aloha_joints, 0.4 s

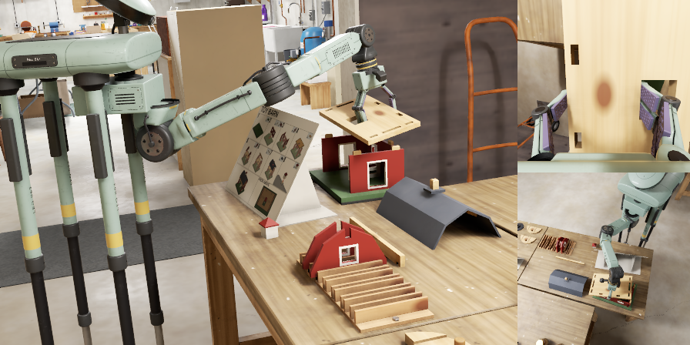R joints 10 113 -87 59 -80 96 113, 850 227 223, 20 1 -98, -87 -45 -18, 99. Torso joints 612. Base. Camera 725 -1805 614, -12 96 -26, 99 11 -7
[0.182, 1.964, -1.524, 1.034, -1.402, 1.676, 1.974, 0.83, 0.612, 0.000, 0.000, 0.000]

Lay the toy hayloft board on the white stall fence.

[-0.016, 1.933, -1.665, 0.876, -1.440, 1.822, 2.082, 0.75, 0.612, 0.000, 0.000, 0.000]
